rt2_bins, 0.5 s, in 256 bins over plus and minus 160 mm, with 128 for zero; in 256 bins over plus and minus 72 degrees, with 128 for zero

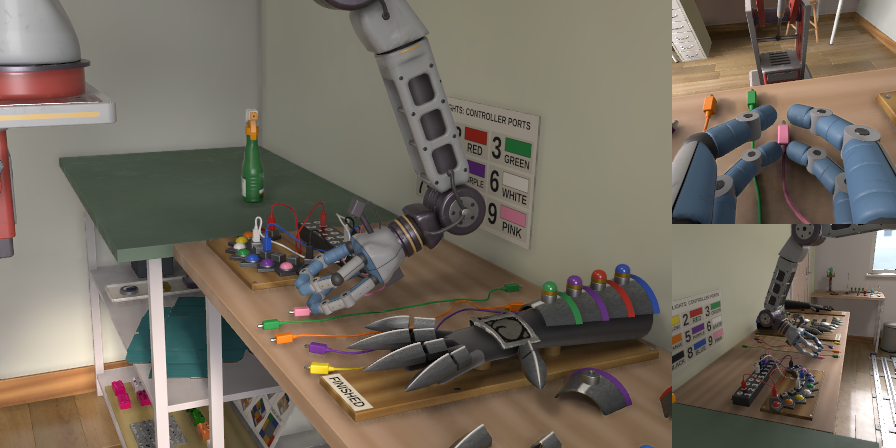R 513 -87 30, -86 14 -49, 16 99 0, 8, tips 18 -13 145, 18 11 145, -18 9 145, -18 -10 145. Base. Camera 81 -1144 451, 39 88 -26, 92 -40 1

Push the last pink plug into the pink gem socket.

0 127 128 124 128 128 128 224 128 125 129 128 133 129 128 126 127 128 129 128 128 128 128
